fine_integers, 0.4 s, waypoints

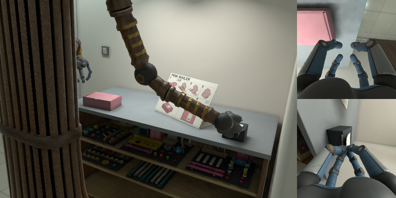R 546 -708 920, 93 0 -38, 26 -71 65, 3, tips 0 -11 178, 11 0 179, 0 12 178, -11 0 179. L 637 448 997, 24 2 -97, -75 64 -17, 45, tips 0 32 179, 32 0 179, 0 -32 179, -32 0 179. Base. Camera -812 -924 1447, 84 46 -29, 49 -87 4
54623,-70849,92036,21310,8751,14294,303,0,-1104,17806,1057,5,17904,-16,1159,17802,-1102,36,17904,63684,44780,99680,-12377,26361,-1179,4465,0,3233,17926,3209,38,17924,-1,-3192,17890,-3201,-3,17919,0,0,0

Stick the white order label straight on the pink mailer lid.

53175,-70793,95754,21274,8744,14335,0,0,-602,17506,-14,-204,17394,-10,170,17295,-115,21,17418,63657,44804,99684,-12382,26366,-1193,4485,0,3246,17932,3162,37,17886,-3,-3156,17847,-3201,-4,17925,-7,-5,-2
